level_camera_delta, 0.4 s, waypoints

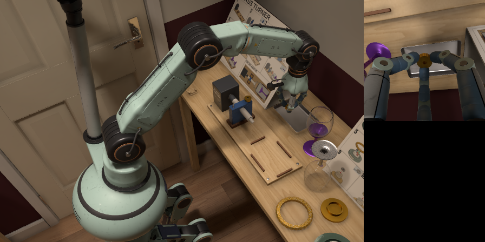R 256 1000 891, -8 99 -6, 22 8 97, 19, tips 0 -18 147, 16 9 147, -14 8 146. Base. Camera 1101, -10 75 65, 99 13 0

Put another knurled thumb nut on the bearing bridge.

R397450492508427506485t500510496i489493494m510494495
